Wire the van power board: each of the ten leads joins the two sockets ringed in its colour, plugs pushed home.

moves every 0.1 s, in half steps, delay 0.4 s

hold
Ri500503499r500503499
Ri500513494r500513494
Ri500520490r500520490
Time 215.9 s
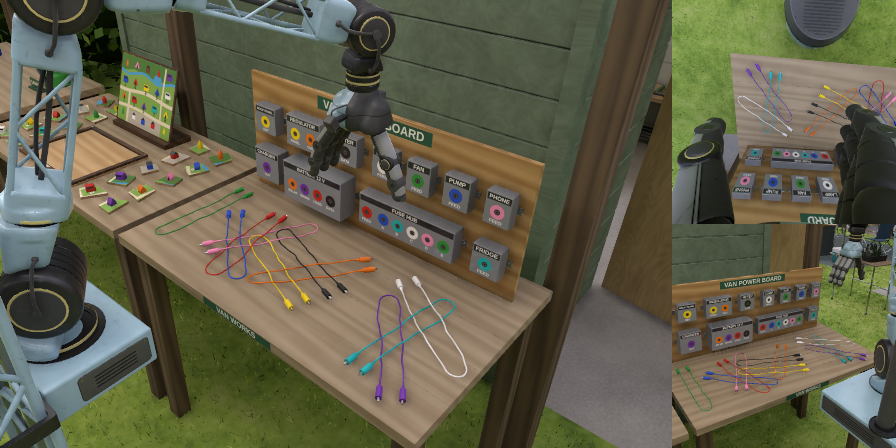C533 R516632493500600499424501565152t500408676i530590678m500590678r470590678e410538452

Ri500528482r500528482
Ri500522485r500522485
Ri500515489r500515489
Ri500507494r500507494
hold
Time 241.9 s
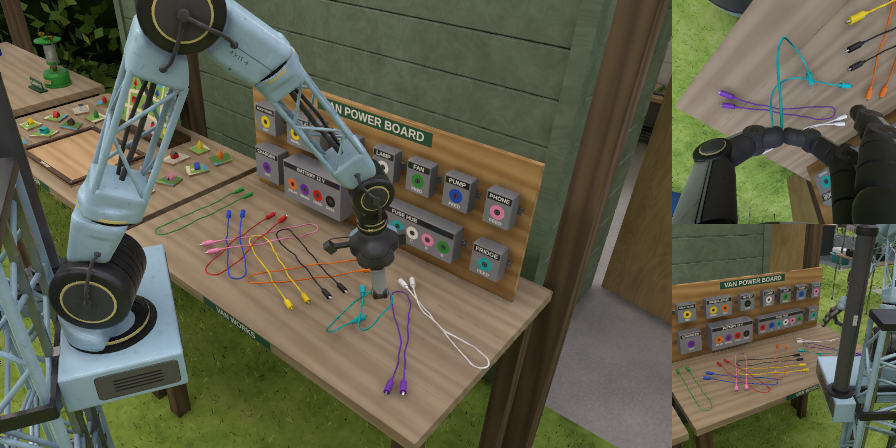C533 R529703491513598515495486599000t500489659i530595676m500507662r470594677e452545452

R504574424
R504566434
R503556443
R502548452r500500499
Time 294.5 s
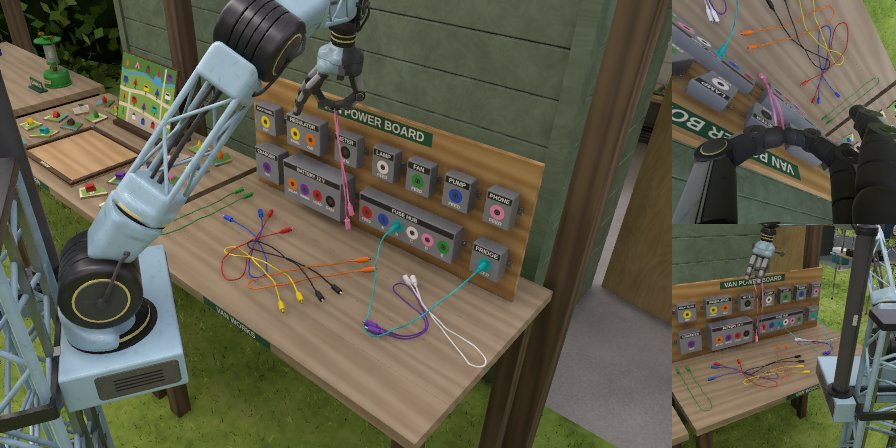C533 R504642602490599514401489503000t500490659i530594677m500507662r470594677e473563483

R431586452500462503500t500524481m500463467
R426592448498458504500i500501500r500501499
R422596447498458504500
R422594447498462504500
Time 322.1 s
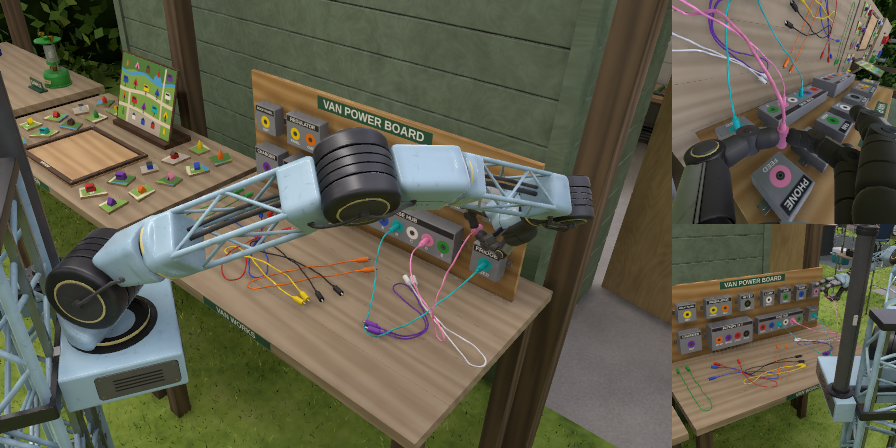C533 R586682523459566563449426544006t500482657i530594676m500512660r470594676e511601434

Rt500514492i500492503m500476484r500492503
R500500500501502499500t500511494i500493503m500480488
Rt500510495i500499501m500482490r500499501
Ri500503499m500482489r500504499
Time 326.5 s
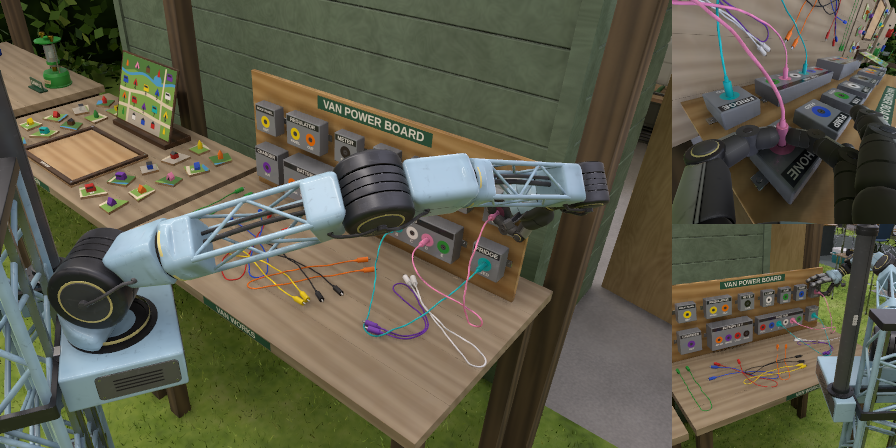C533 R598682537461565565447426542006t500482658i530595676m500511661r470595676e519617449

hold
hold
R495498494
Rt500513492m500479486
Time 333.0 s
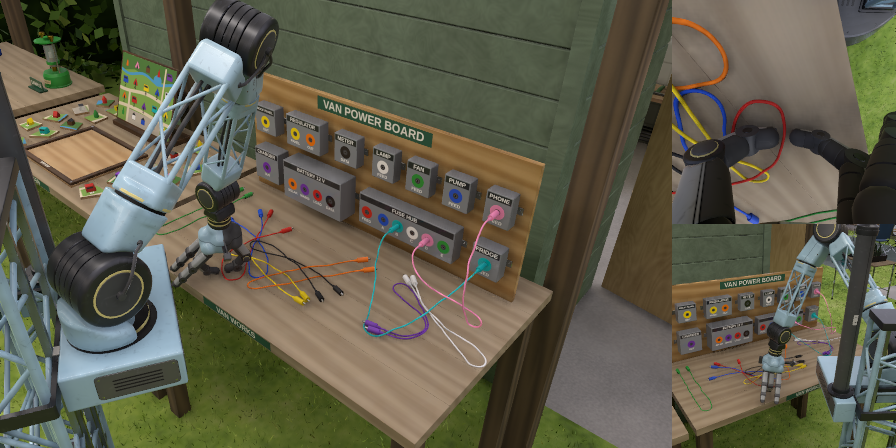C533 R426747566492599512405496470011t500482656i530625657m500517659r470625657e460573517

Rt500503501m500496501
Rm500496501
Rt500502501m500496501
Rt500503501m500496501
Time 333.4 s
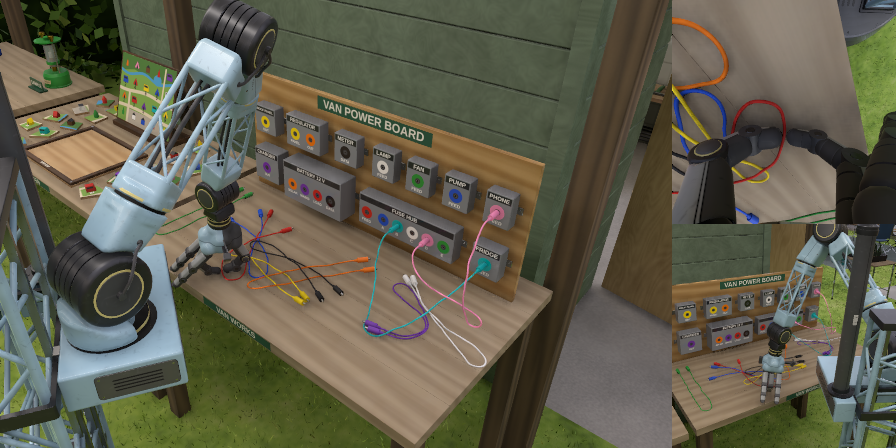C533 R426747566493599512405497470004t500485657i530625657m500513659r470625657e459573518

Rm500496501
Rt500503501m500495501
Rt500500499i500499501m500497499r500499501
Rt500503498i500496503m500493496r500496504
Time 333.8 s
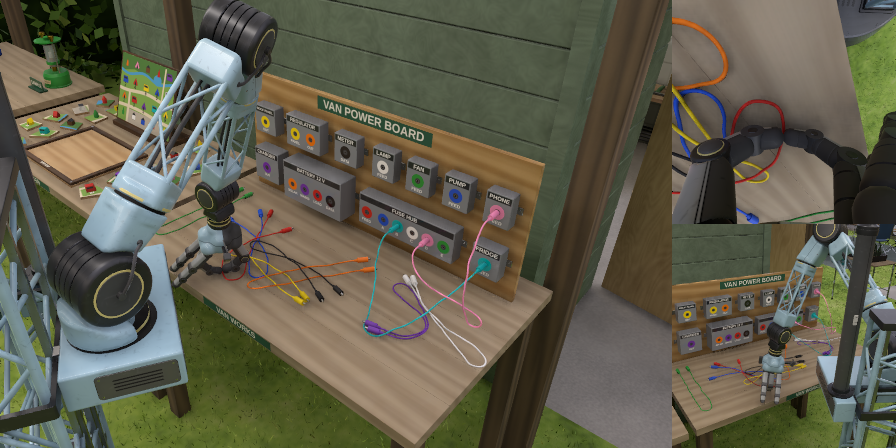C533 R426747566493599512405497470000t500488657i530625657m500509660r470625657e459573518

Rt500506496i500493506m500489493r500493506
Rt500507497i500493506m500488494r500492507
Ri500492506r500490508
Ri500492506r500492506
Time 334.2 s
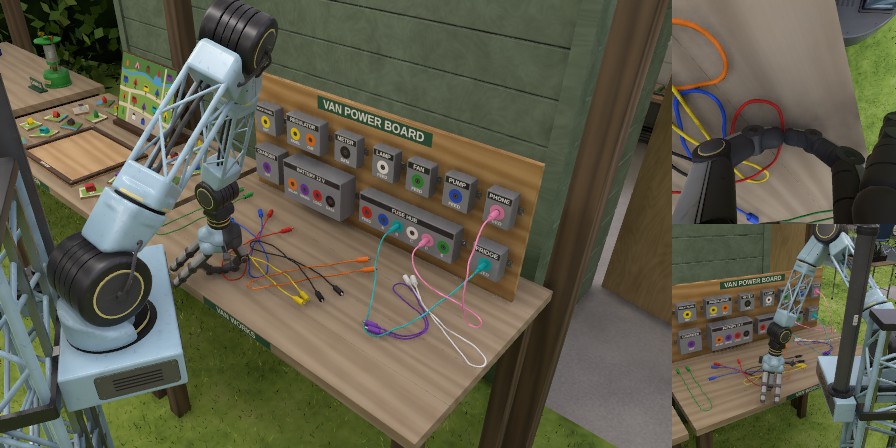C533 R426747566492599512405496470000t500488657i530625657m500508660r470625657e459573517

Ri500492506r500493505
Ri500492505
Ri500492505r500497502
R501496499t500512493i500495503m500480487r500499500
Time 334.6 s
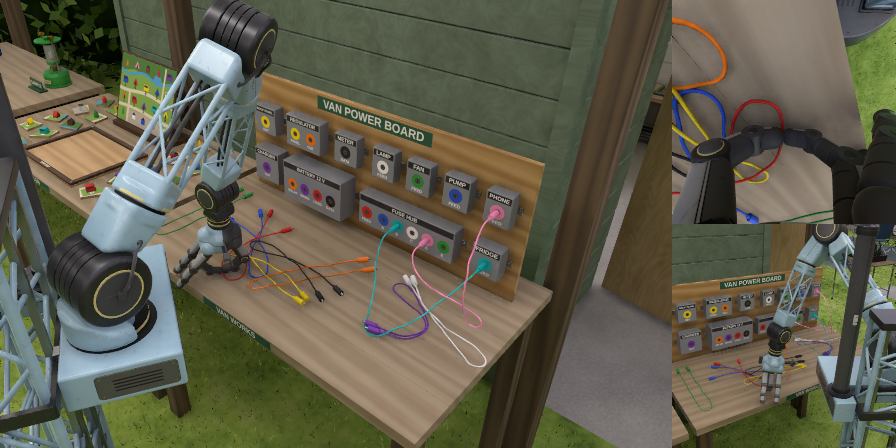C533 R426747566492599512405496470000t500488657i530615665m500508659r470614666e459573518

R501478499t500519488i500495503m500470477
R500450500t500521485i500495502m500467472r500498501
R499420499t500520486i500495503m500468474r500494504
R500400500t500518488i500493504m500472478r500492505e511452411
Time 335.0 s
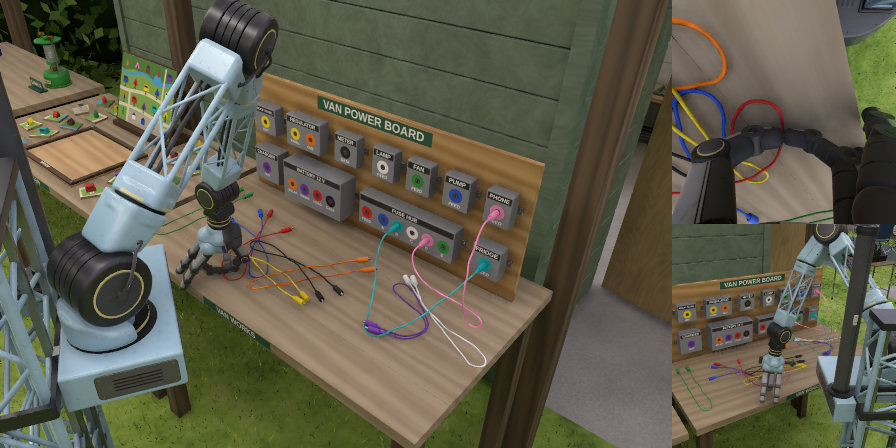C533 R426747566492599512405496470000t500488657i530606671m500508660r470610669e459573517

R500390500t500516490i500493504m500474481r500492505e484438409
R500384500t500518487i500496501m500471477r500497502e459430410
R499380501t500520485i500500499m500468473r500499500e443430411
R500380503t500522483i500500499m500465470r500501499e432434413
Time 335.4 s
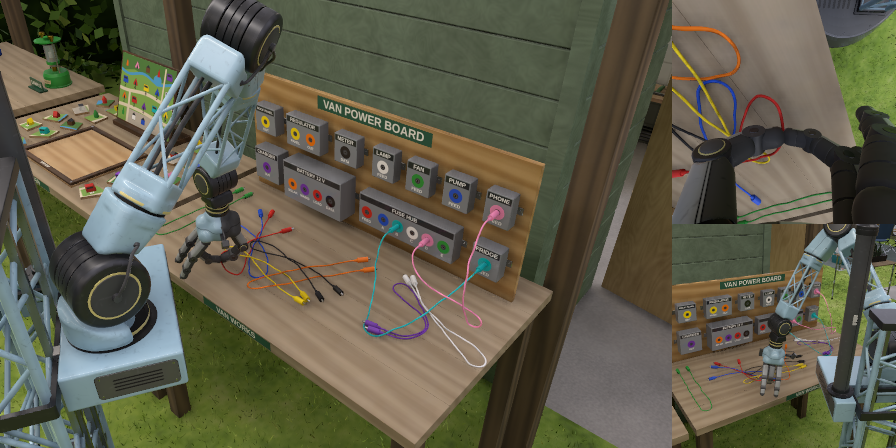C533 R426734566492599512405496470000t500489657i530601674m500507660r470606671e462568508

R500382503498500504500i500499500e419438420
R500384503r500498501e423448424
R501386507498500504500t500523483e440462431
R504394510e453474443
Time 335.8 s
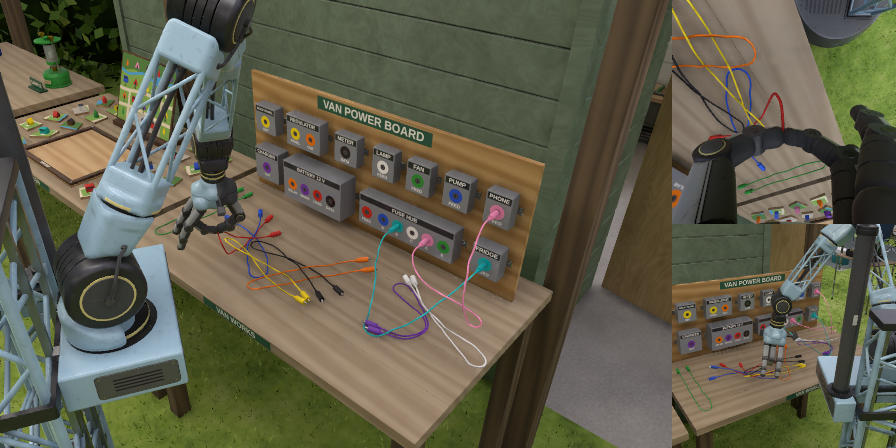C533 R426709566493599512405497470000t500489658i530596676m500507661r470600674e454553489

R505404520498500504500e462482459
R509418530r500499500
R512432543
R520452563500500503500m500464469r500499500
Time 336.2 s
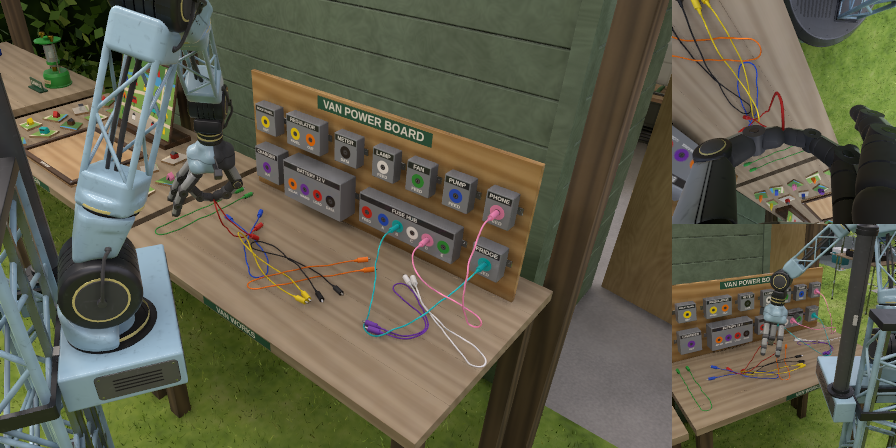C533 R426685567491599512405495470000t500489658i530595676m500507661r470599675e438542472

R523466579r500497501
R528476591500500503500
R523468585499500501500r500497501
R516452562
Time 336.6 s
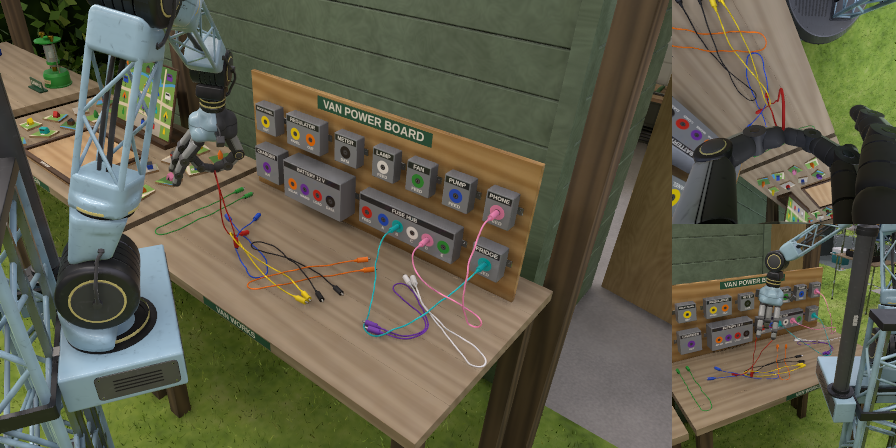C533 R428669574490599511405494470000t500489658i530595676m500507661r470598675e433540467

R510438534501500501500t500523482
R502430514
R503436506
R500452503
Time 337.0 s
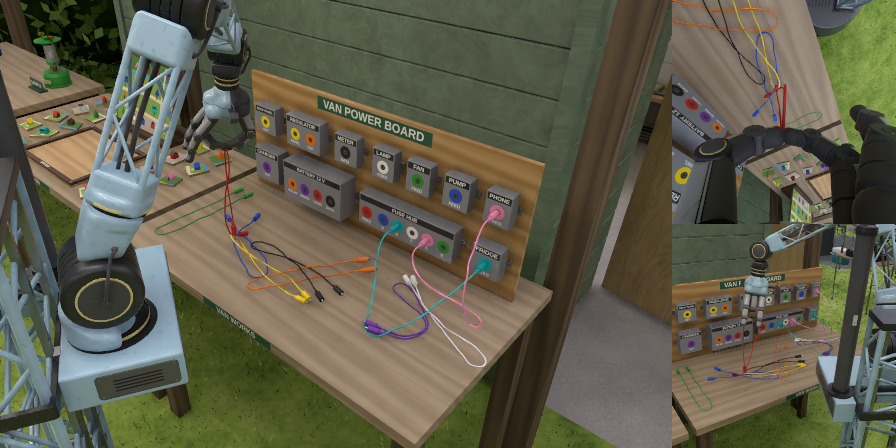C533 R434662591488599510405491470000t500489658i530595676m500507661r470595676e445546477

R500470500
R501486499
hold
hold
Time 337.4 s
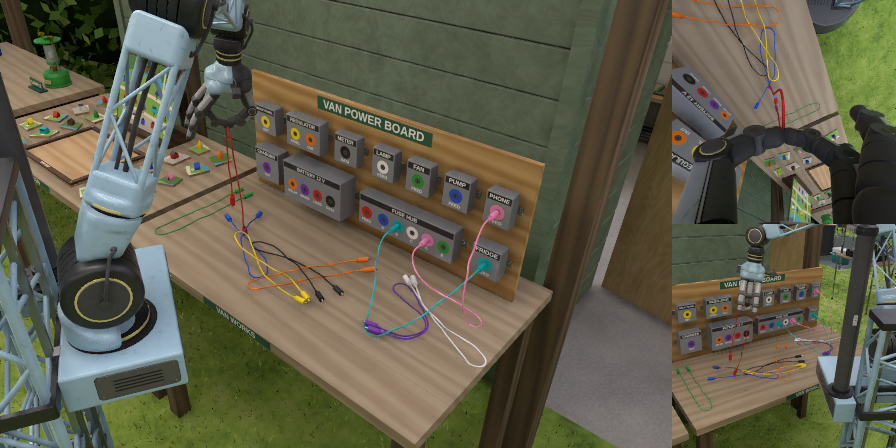C533 R434649595487599511405491470000t500489658i530595676m500507661r470594676e444545477

hold
hold
hold
hold
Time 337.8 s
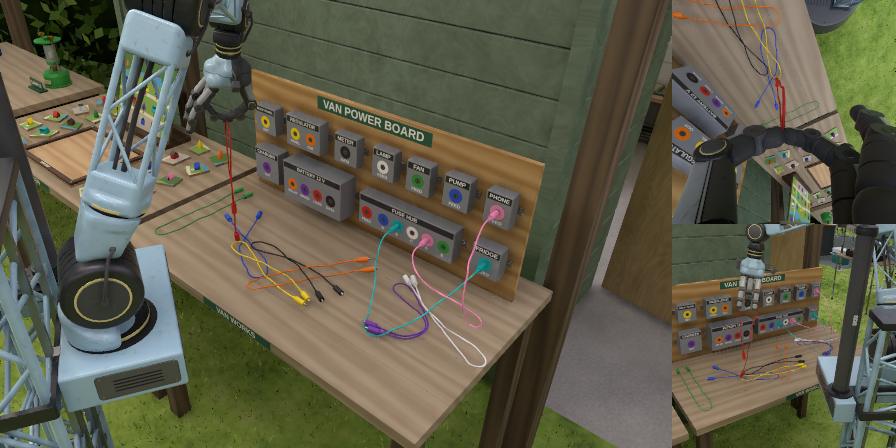C533 R435646595487599511405491470000t500489658i530595676m500507661r470594676e443545476

hold
hold
hold
hold
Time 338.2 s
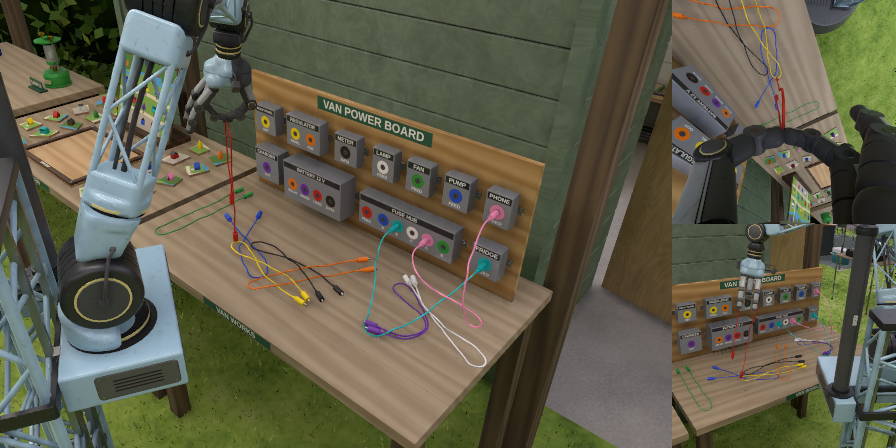C533 R435646594487599511405491470000t500489658i530595676m500507661r470594676e443545476

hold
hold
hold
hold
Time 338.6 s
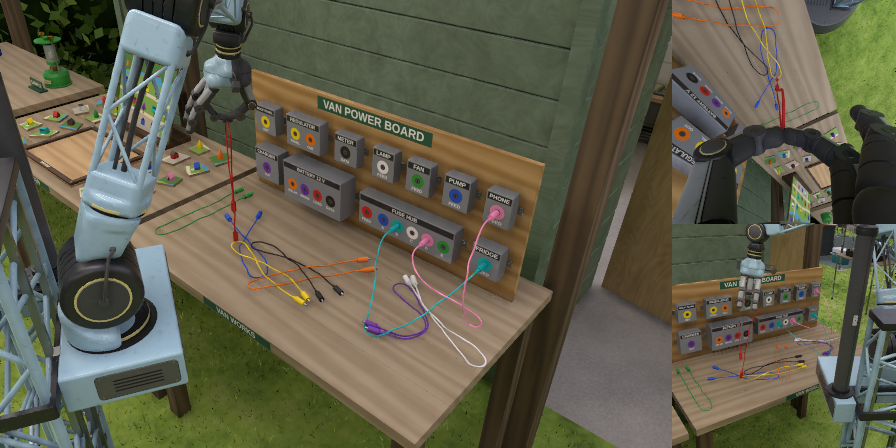C533 R435646594487599511405491470000t500489658i530595676m500507661r470594676e443545476

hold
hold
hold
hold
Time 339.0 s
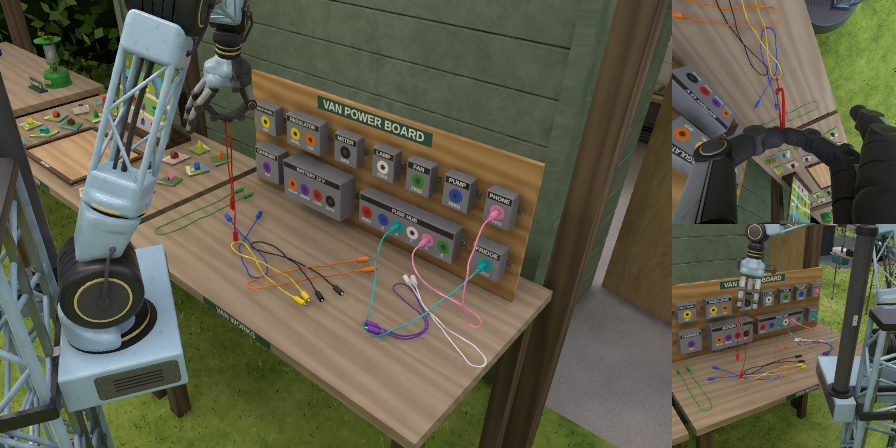C533 R435646594487599511405491470000t500489658i530595676m500507661r470594676e443545476

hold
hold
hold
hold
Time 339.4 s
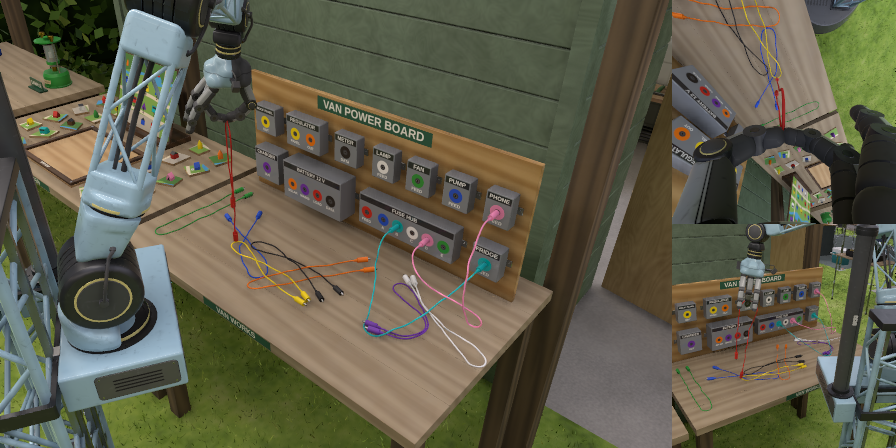C533 R435646594487599511405491470000t500489658i530595676m500507661r470594676e443545476

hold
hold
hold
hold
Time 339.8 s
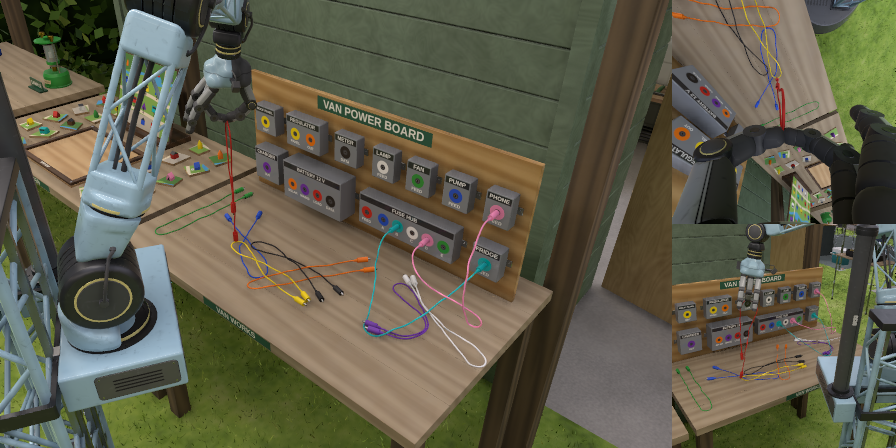C533 R435646594487599511405491470000t500489658i530595676m500507661r470594676e443545476

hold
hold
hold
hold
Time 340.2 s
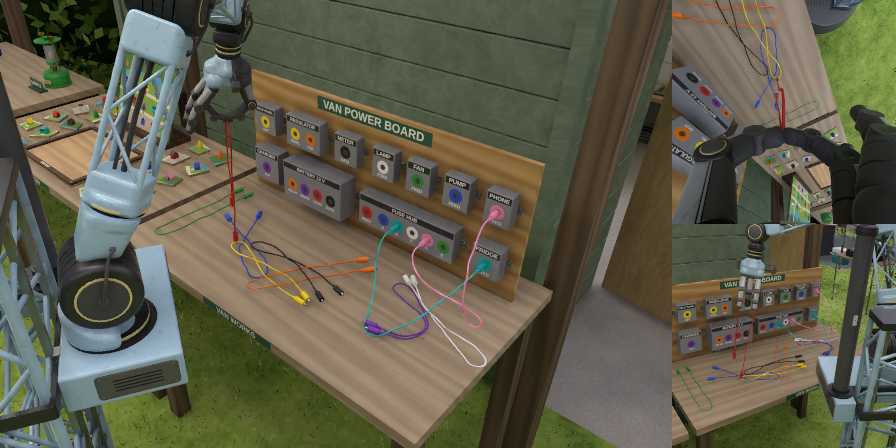C533 R435646594487599511405491470000t500489658i530595676m500507661r470594676e443545476

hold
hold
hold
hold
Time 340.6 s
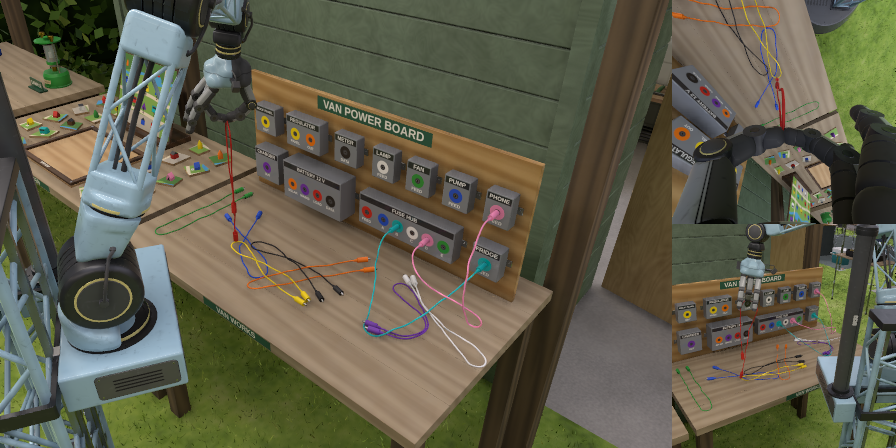C533 R435646594487599511405491470000t500489658i530595676m500507661r470594676e443545476

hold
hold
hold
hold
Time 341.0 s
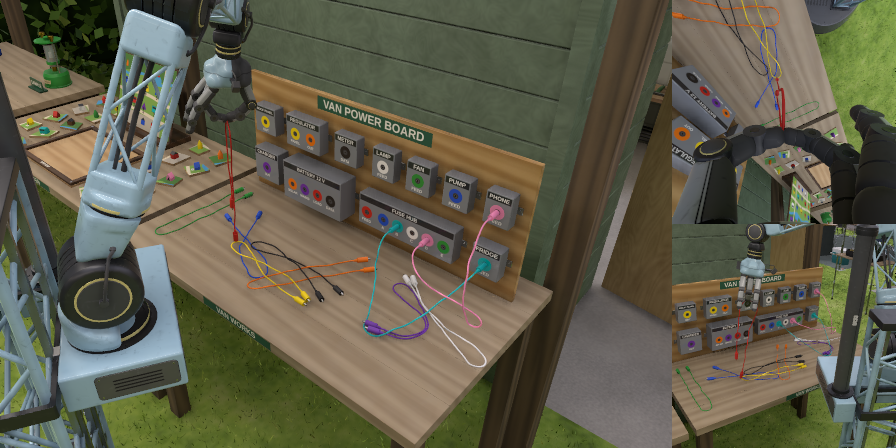C533 R435646594487599511405491470000t500489658i530595676m500507661r470594676e443545476

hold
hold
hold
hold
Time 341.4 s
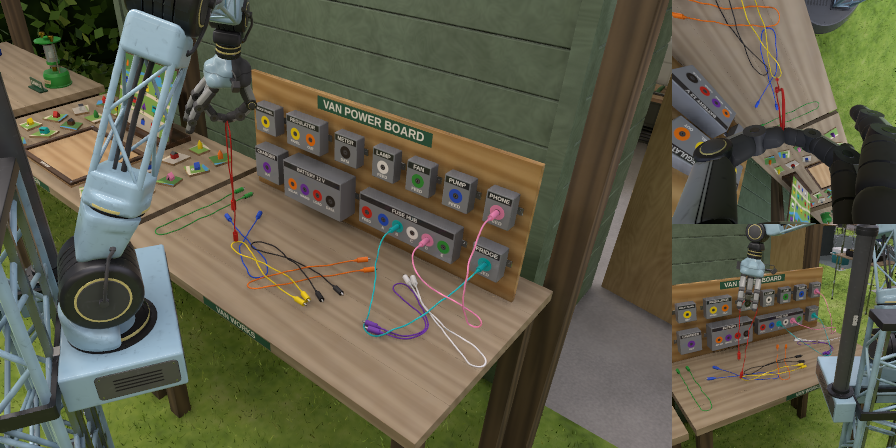C533 R435646594487599511405491470000t500489658i530595676m500507661r470594676e443545476

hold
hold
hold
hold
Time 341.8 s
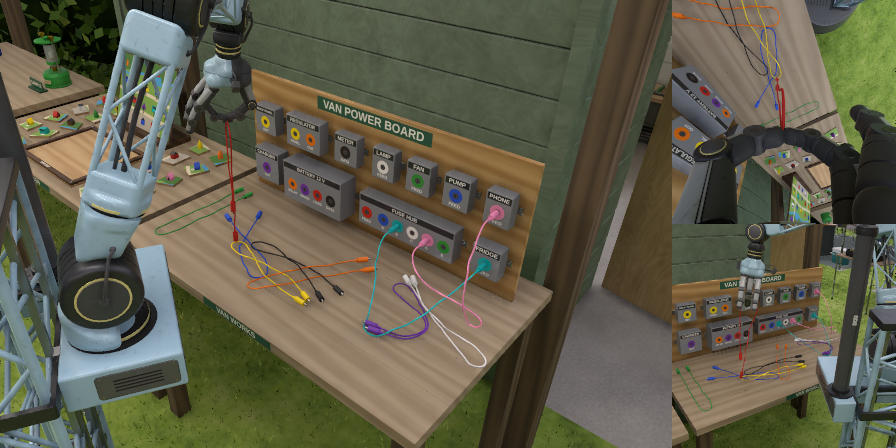C533 R435646594487599511405491470000t500489658i530595676m500507661r470594676e443545476

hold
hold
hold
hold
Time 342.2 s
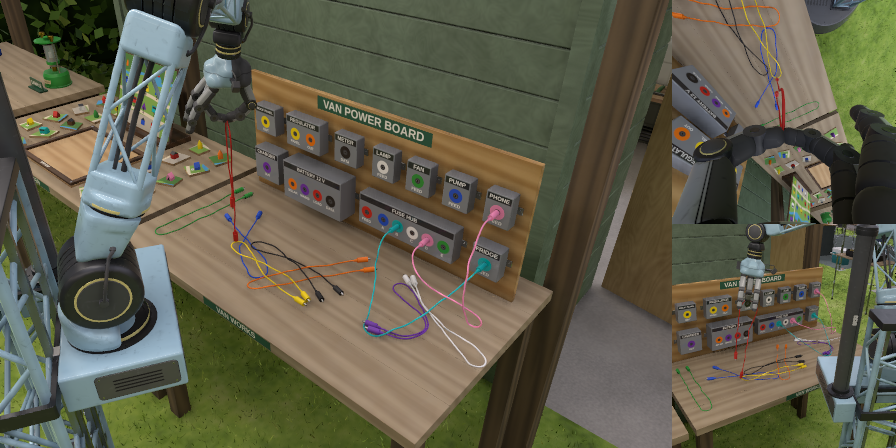C533 R435646594487599511405491470000t500489658i530595676m500507661r470594676e443545476

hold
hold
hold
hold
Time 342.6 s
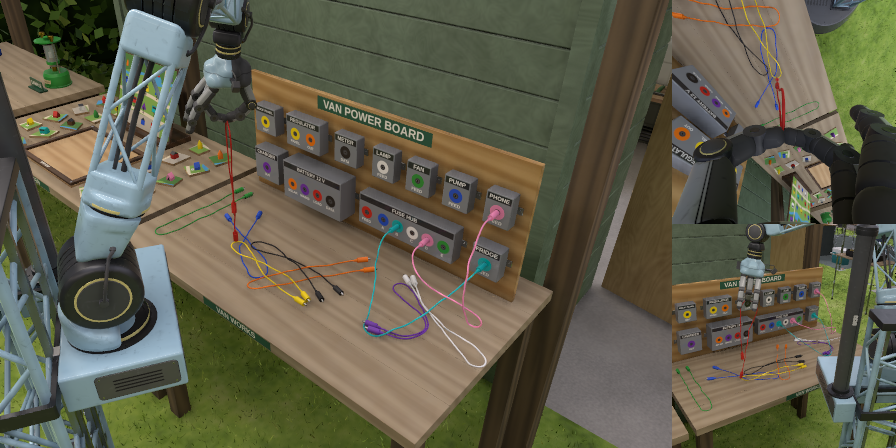C533 R435646594487599511405491470000t500489658i530595676m500507661r470594676e443545476

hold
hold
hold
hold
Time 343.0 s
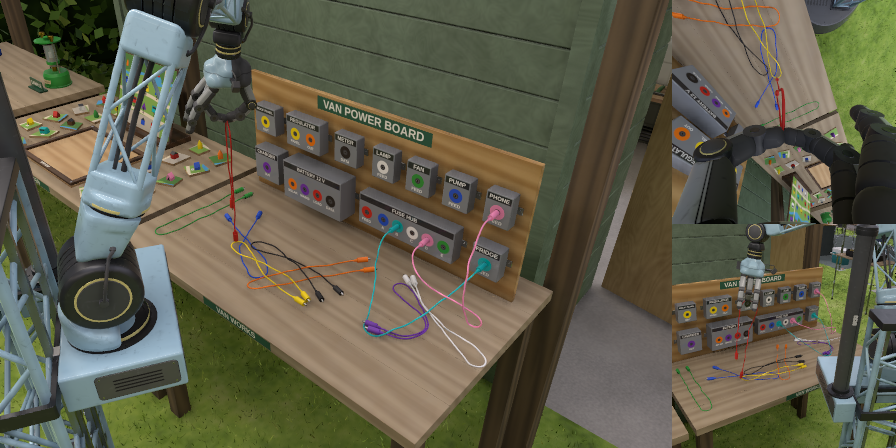C533 R435646594487599511405491470000t500489658i530595676m500507661r470594676e443545476

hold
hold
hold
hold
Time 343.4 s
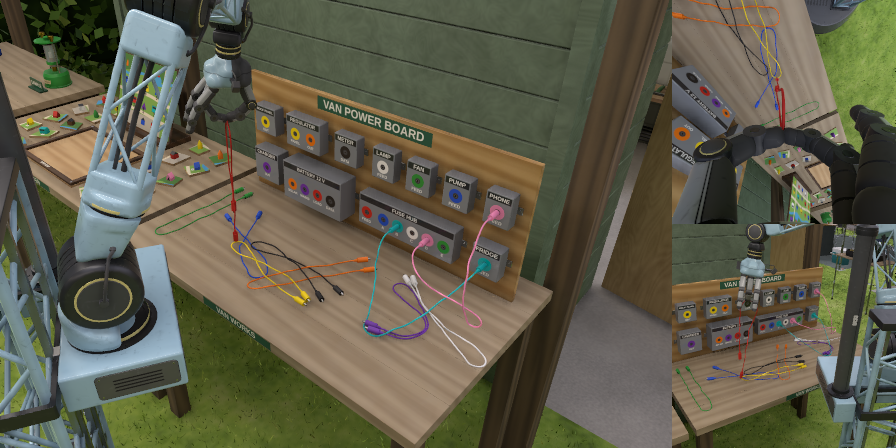C533 R435646594487599511405491470000t500489658i530595676m500507661r470594676e443545476

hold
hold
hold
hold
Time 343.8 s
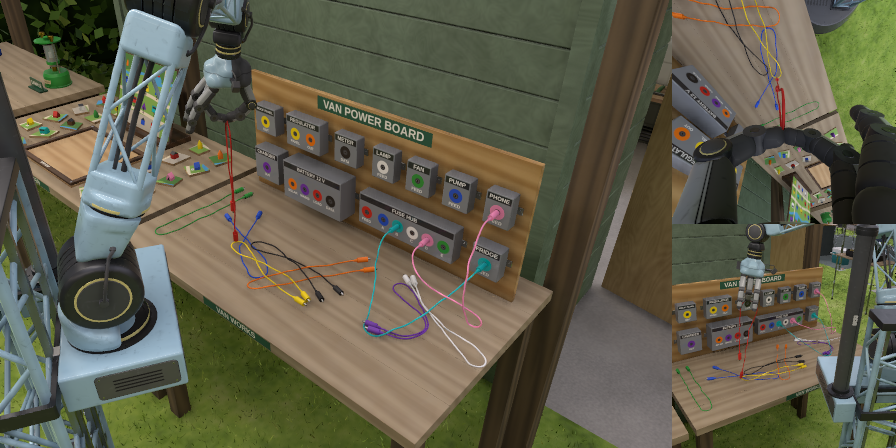C533 R435646594487599511405491470000t500489658i530595676m500507661r470594676e443545476

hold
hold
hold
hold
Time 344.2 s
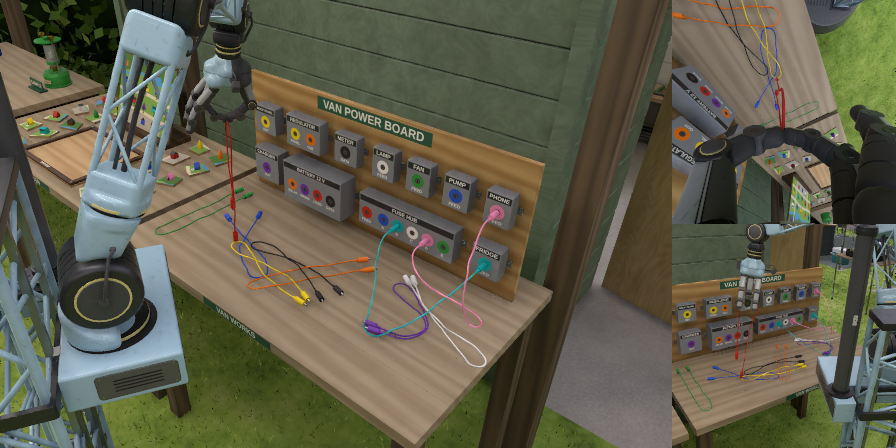C533 R435646594487599511405491470000t500489658i530595676m500507661r470594676e443545476

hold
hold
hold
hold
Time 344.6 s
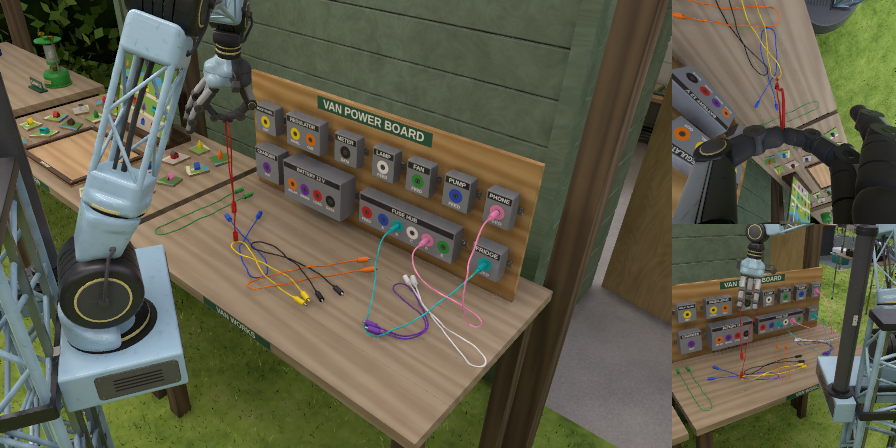C533 R435646594487599511405491470000t500489658i530595676m500507661r470594676e443545476

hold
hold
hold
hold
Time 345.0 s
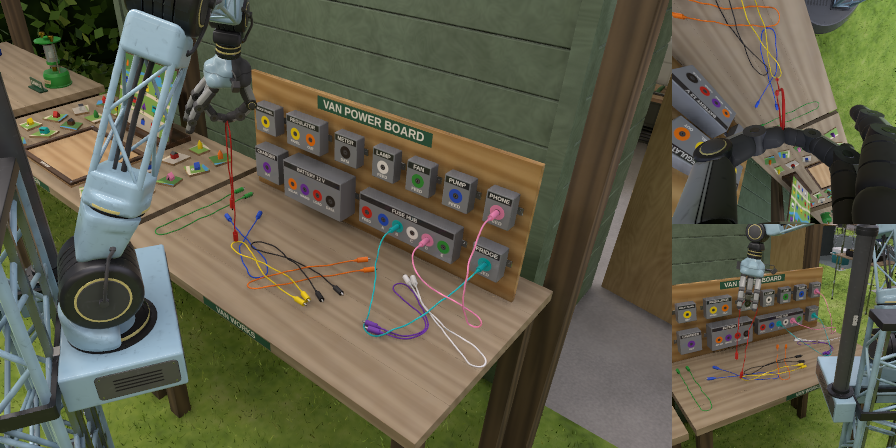C533 R435646594487599511405491470000t500489658i530595676m500507661r470594676e443545476

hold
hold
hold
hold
